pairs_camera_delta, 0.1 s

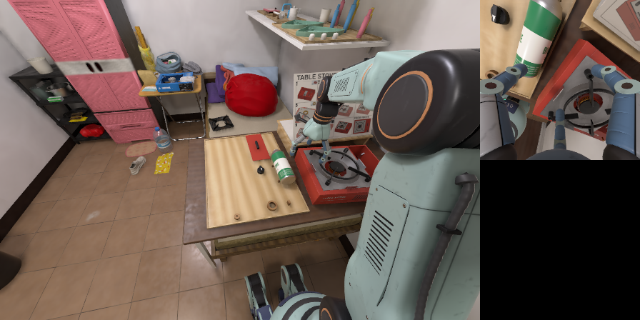R 278 -36 656, 0 68 74, 99 -10 9, 109, tips 0 -64 147, 53 31 147, -54 31 147. Base. Camera 610, 0 -67 -74

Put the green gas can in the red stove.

position x=-46 y=+1 z=+16 rotation rx=+0.0 ry=-1.0 rz=-0.4 grip=-47 thumb thumb_x=+0 thumb_y=+20 thumb_z=+0 index index_x=-31 index_y=-18 index_z=-4 middle middle_x=+32 middle_y=-18 middle_z=-4 | base forward=+0 left=+0 turn_left=+0.0
